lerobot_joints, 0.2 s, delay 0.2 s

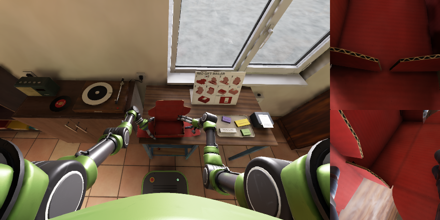R joints 9 2 83 18 -81 -79, 521 -142 80, 33 78 -53, 20 49 85, 126, tips 0 -74 146, 12 74 147, -12 74 147. L joints 2 29 30 35 -106 -24, 500 78 23, 3 -73 -68, -100 -3 -1, 126, tips 0 88 136, 12 -92 135, -12 -81 142. Torso joints 714. Base. Head 0 58. Camera 97 3 946, 53 0 -85, 0 -100 0
{"right_j1.pos": 9.5, "right_j2.pos": 1.9, "right_j3.pos": 83.3, "right_j4.pos": 18.0, "right_j5.pos": -81.2, "right_j6.pos": -78.8, "right_grip.pos": 100, "right_thumb_x.pos": 0.0, "right_thumb_y.pos": -74.0, "right_thumb_z.pos": 145.9, "right_index_x.pos": 11.5, "right_index_y.pos": 73.7, "right_index_z.pos": 146.7, "right_middle_x.pos": -11.5, "right_middle_y.pos": 73.8, "right_middle_z.pos": 146.6, "left_j1.pos": 2.4, "left_j2.pos": 28.5, "left_j3.pos": 30.3, "left_j4.pos": 34.9, "left_j5.pos": -106.0, "left_j6.pos": -24.3, "left_grip.pos": 100, "left_thumb_x.pos": 0.0, "left_thumb_y.pos": 88.4, "left_thumb_z.pos": 136.0, "left_index_x.pos": 11.5, "left_index_y.pos": -91.7, "left_index_z.pos": 135.5, "left_middle_x.pos": -11.5, "left_middle_y.pos": -81.0, "left_middle_z.pos": 142.3, "t1.pos": 714.3, "forward.pos": 0.0, "left.pos": 0.0, "turn_left.pos": 0.0, "pan.pos": 0.0, "tilt.pos": 57.9}

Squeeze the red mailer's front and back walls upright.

{"right_j1.pos": 10.2, "right_j2.pos": 2.1, "right_j3.pos": 80.2, "right_j4.pos": 20.0, "right_j5.pos": -78.4, "right_j6.pos": -81.3, "right_grip.pos": 100, "right_thumb_x.pos": 0.0, "right_thumb_y.pos": -103.9, "right_thumb_z.pos": 126.1, "right_index_x.pos": 11.5, "right_index_y.pos": 73.6, "right_index_z.pos": 146.8, "right_middle_x.pos": -11.5, "right_middle_y.pos": 73.5, "right_middle_z.pos": 146.9, "left_j1.pos": 2.2, "left_j2.pos": 28.7, "left_j3.pos": 30.0, "left_j4.pos": 34.9, "left_j5.pos": -105.8, "left_j6.pos": -24.2, "left_grip.pos": 100, "left_thumb_x.pos": 0.0, "left_thumb_y.pos": 77.9, "left_thumb_z.pos": 141.9, "left_index_x.pos": 11.5, "left_index_y.pos": -86.9, "left_index_z.pos": 137.7, "left_middle_x.pos": -11.5, "left_middle_y.pos": -62.0, "left_middle_z.pos": 149.4, "t1.pos": 712.9, "forward.pos": -0.1, "left.pos": -0.1, "turn_left.pos": 0.0, "pan.pos": 0.0, "tilt.pos": 57.9}
